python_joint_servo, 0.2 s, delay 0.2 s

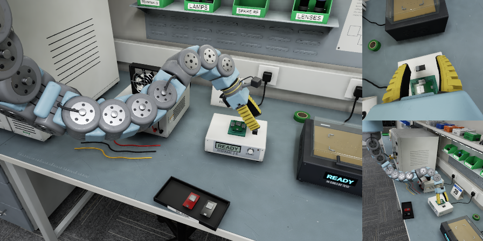R joints -93 10 30 19 -163 33 63, 567 501 129, 63 6 -78, 10 -99 0, 62. Torso joints 278. Base. Camera 618 -290 672, -31 75 -58, 93 37 0
arm.servo_j([-1.619, 0.181, 0.531, 0.333, -2.845, 0.575, 1.093])
arm.gripper.move(0.062)
torso.move(0.278)
base.move(0.000, 0.000, 0.000)

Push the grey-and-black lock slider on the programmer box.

arm.servo_j([-1.708, 0.177, 0.536, 0.278, -2.872, 0.519, 1.111])
arm.gripper.move(0.061)
